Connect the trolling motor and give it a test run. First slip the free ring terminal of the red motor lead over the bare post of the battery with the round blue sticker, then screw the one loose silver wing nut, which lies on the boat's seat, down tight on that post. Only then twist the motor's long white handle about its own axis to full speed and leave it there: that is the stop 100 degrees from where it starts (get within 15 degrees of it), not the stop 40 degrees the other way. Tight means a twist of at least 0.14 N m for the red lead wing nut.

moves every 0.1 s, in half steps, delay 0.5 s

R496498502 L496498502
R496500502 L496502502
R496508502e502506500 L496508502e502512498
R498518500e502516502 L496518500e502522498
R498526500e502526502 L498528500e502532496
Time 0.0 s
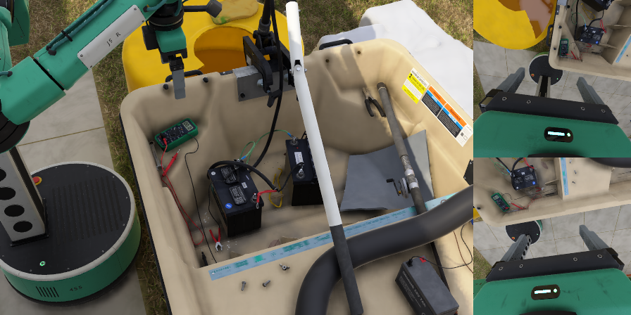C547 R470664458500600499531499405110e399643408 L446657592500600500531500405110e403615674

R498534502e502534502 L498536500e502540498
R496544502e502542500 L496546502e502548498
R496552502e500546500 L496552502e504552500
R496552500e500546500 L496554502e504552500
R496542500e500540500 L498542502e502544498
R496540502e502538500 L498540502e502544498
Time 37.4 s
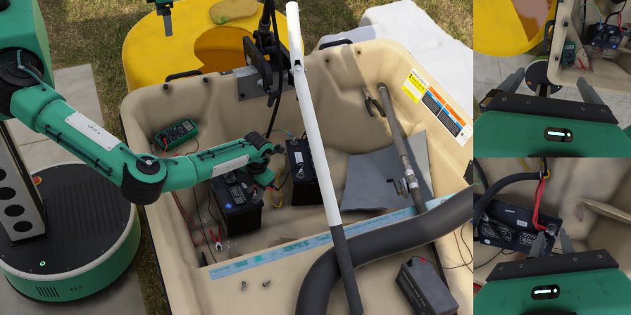C547 R515817505500600500580500440031e445732451 L446717592500600500531501405110e403675674

R498496500500390498500
R498496500498390498500
R498498500498390498500e506494508
R498498502500390500500
R498496500500392500500
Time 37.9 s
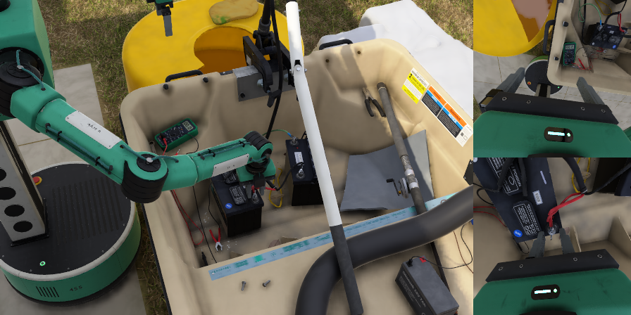C547 R515817505500600501593500536031e446730451 L446717592500600500531501405110e403675674

R498498500500390498500
R498498500500398498500e504498506
R498498500500434500500
R498496500500476500500
hold
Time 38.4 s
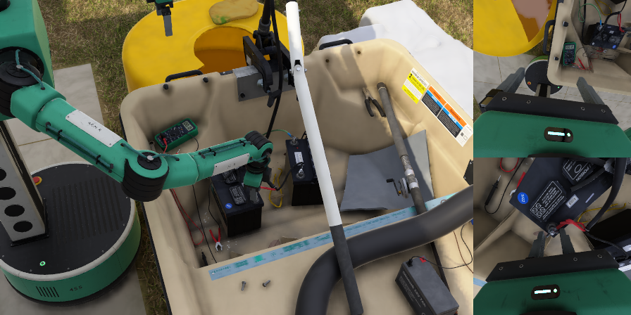C547 R515817505500600500518500598031e446729451 L446717592500600500531501405110e403675674

hold
R498498500500500500469
hold
hold
hold
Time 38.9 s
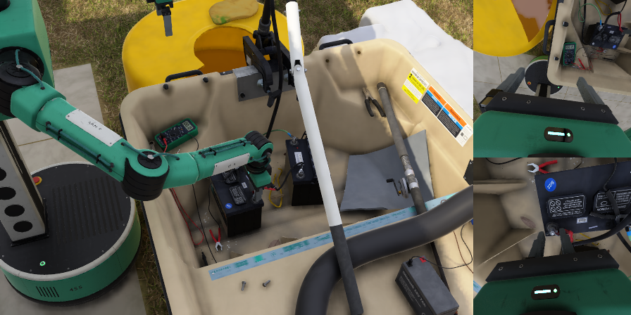C547 R515817505500600500460500592031e446729451 L446717592500600500531501405110e403675674

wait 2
R498498500500546500500
R498498500500592500500
R498498500500610500500e502502504
R498498500500608500500
R498496500500610502500
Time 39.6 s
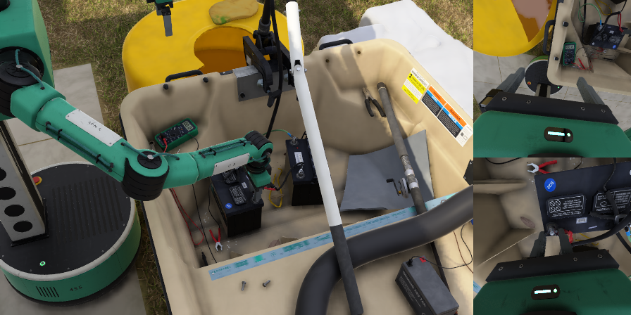C547 R515817505500600500460500592027e446729451 L446717592500600500531501405110e403675674

R498496500500610502500
R498496500500612502500e502504506
R498496500498612502500
R498496500498612502500
R498496502500610500500
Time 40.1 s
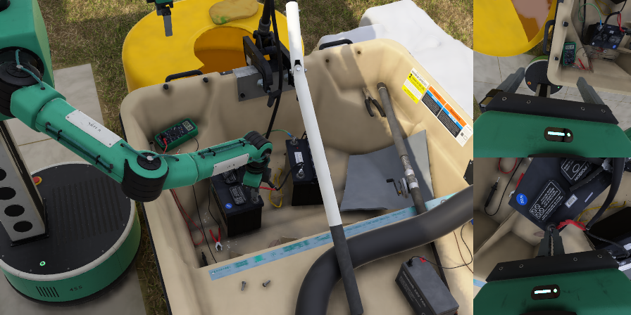C547 R515817505500600500540500592006e446729451 L446717592500600500531501405110e403675674

R498496502500610500500e502504504
R498496502500610500500
R500496502500610500500
R500496502500610500500e500508506
R500496502500610500500
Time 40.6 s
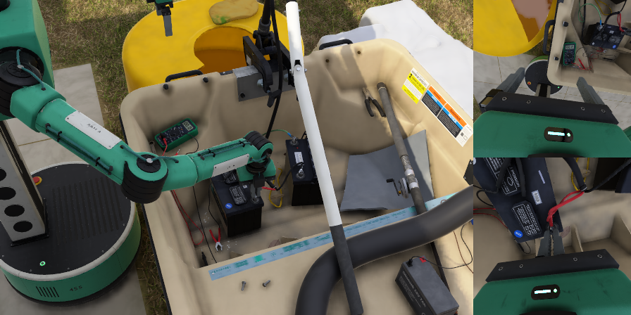C547 R515817505500600500599500513006e446731451 L446717592500600500531501405110e403675674

R502496502502612500500e502504506
R502496500502610500500
R502496500502612500500
R500496500500612500500
R500496500500610500500e502504504
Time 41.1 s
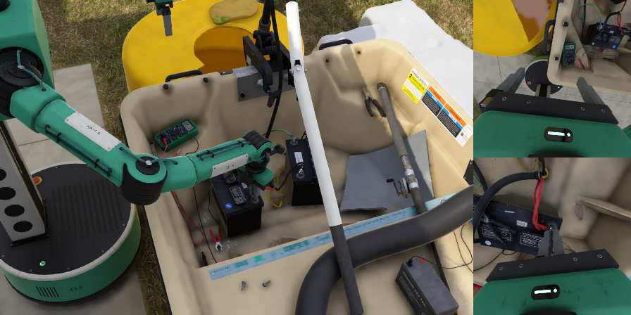C547 R515817505500600499564500423006e445732451 L446717592500600500531501405110e403675674

R500496498500610500500
R500496498500610500500
R500496498500612500500
R500496498498610500500e502504506
R500496498500610500500
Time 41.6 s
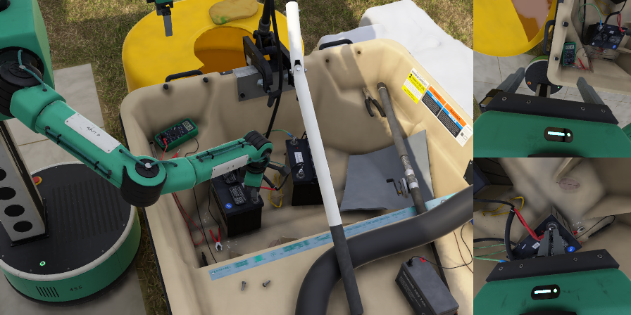C547 R515817505500600500468500405006e445734451 L446717592500600500531501405110e403675674

R500496500500612500500
R498496500498612500500
R500496500498602500525e500504506
R500496502500566498500
hold
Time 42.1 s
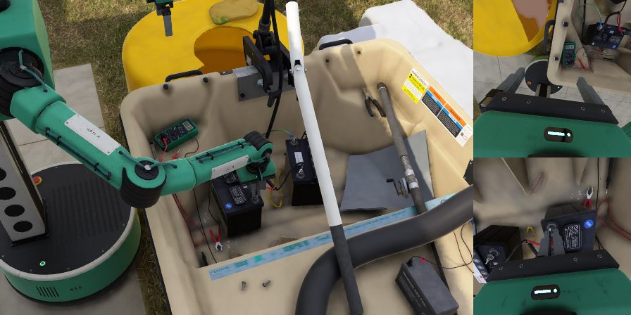C547 R515817505500600500403500476006e444735451 L446717592500600500531501405110e403675674

hold
R498498500500492500500
R498498500500456500500
R498498502500418500500
R498498502500398498500e506494506
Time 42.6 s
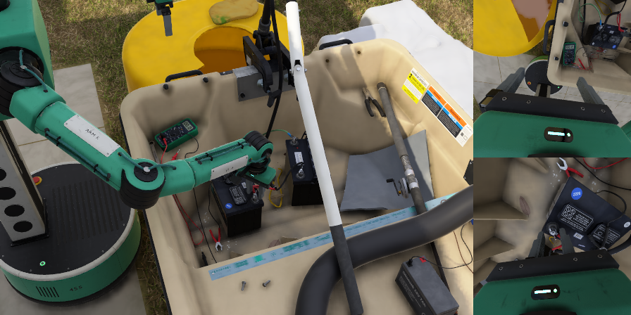C547 R516816505500600500416500554031e444737451 L446717592500600500531501405110e403675674

R498496500500394498500
R498496500500394498500
R498496502500394498500
R498498500500394498500e508492506
R498496500500394500500
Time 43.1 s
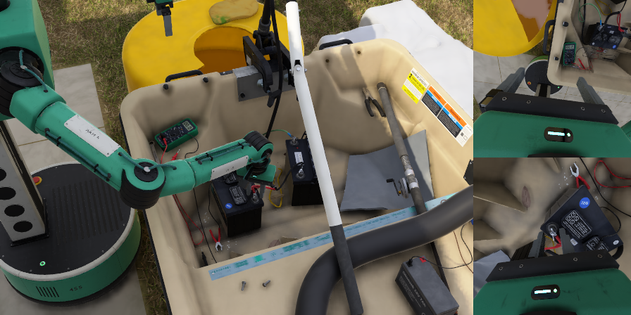C547 R516817505500600500401500516031e444737451 L446717592500600500531501405110e403675674

R498496500500394500500
R498498502500394498500
R498498500500394498500e506494506
R496498500498394498500
R498496500500394498500
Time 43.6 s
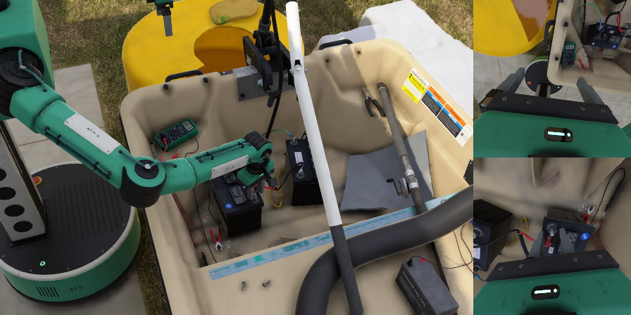C547 R516817505500600500432500427031e444735450 L446717592500600500531501405110e403675674

R498496500500394500500
R498496500500396500500e506494508
R498498502500400498500
R498496502500436498500
hold
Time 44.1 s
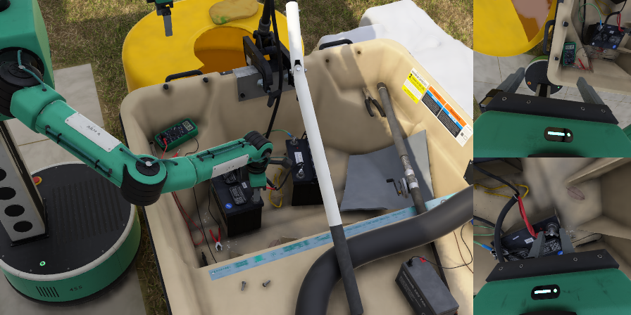C547 R515817505500600500523500403031e445733451 L446717592500600500531501405110e403675674

hold
R500498500
R500498500500500500469
hold
hold
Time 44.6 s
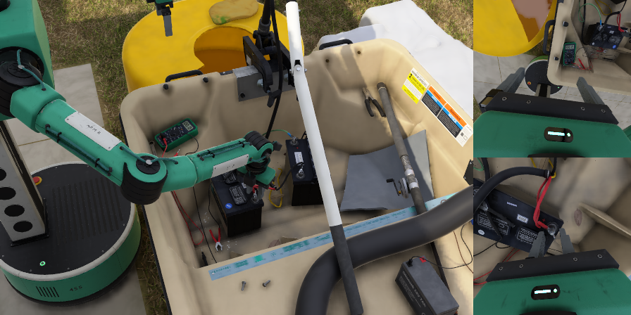C547 R515817505500600500584500446031e445732451 L446717592500600500531501405110e403675674

hold
hold
hold
hold
hold
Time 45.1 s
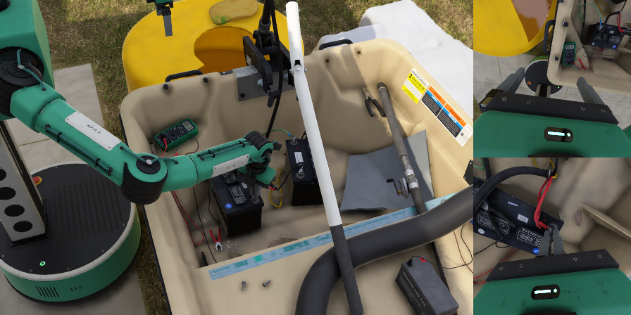C547 R515817505500600500584501446006e445732451 L446717592500600500531501405110e403675674

R498498498500500498507
R498500498500508498500
R498500498498542500500
R498500498498578502500
R500500500500596502500e504504508
R500500500500600500500
R500500500498600500500
R500500500500602500500
R500500498500602500500e500506504
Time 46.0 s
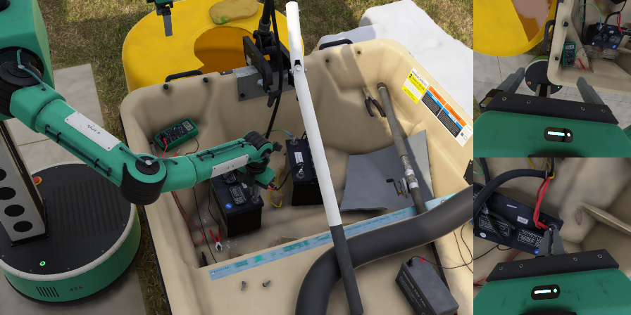C547 R515817505500600500577500436006e445732451 L446717592500600500531501405110e403675674

R500500498500600500500
R498500498500600500500
R498500500500602500500
R498500500500602502500e502504506
R498500500500596502500
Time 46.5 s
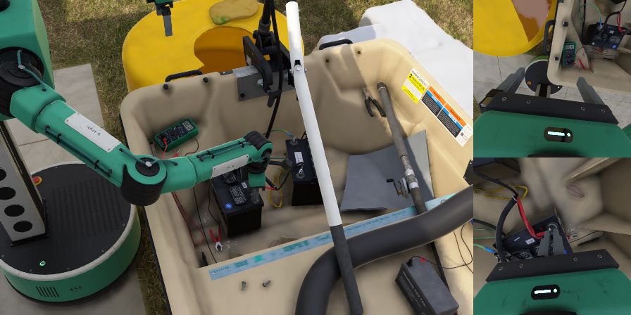C547 R515817505500600500498500400006e445734451 L446717592500600500531501405110e403675674

R498498500500562500507
R498498500500526500507
R498498500500510500507
R498498500500506500507
hold
